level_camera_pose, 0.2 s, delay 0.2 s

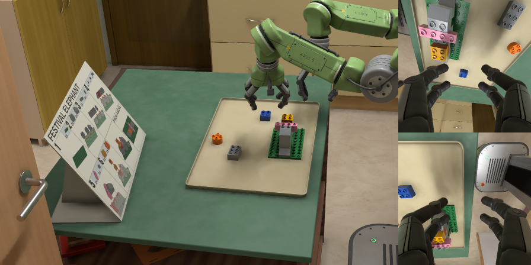R 297 905 1637, -3 97 -22, 98 -2 -21, 60, tips 18 -38 146, 18 38 147, -18 38 147, -18 -38 147. L 134 867 1555, 1 94 34, -100 0 1, 59, tips 19 38 147, 18 -38 147, -18 -36 147, -18 36 147. Base. Camera 1762, -4 53 85, 100 7 0
R574726659497597478598498479060t500500500i500500500m500500500r500500500 L533717639501594534400500501059t500500500i500500500m500500500r500500500 B500500500

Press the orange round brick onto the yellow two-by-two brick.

R574726659497598478598498479060t500499500 L506726641488594533407500464059t500499500m500498500r500502500
